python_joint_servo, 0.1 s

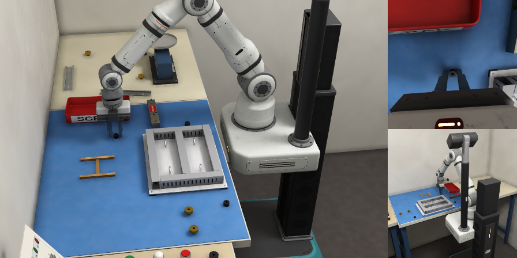R joints -9 29 108 0 43 99, 563 78 867, 0 0 -100, -100 0 0, 23. Torso joints 431. Base. Camera 469 1637 1959, -9 -82 -57, -99 11 0
arm.servo_j([-0.156, 0.503, 1.880, -0.002, 0.757, 1.727])
arm.gripper.move(0.023)
torso.move(0.431)
base.move(0.000, 0.000, 0.000)

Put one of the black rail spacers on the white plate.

arm.servo_j([-0.156, 0.506, 1.885, -0.002, 0.749, 1.727])
arm.gripper.move(0.022)
